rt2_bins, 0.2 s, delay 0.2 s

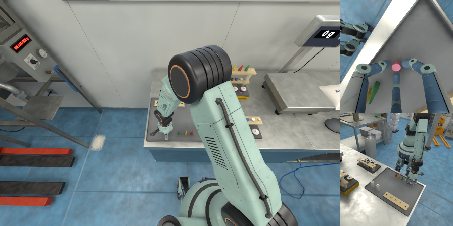R 342 250 29, -1 0 -100, 98 20 -1, 30, tips 0 -23 146, 20 11 146, -20 12 146. Base. Camera 40 212 781, 52 2 -86, 3 -100 0

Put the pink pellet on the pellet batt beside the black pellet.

0 128 128 128 128 128 128 247 128 131 128 125 127 128 131 127 128 128 128 128
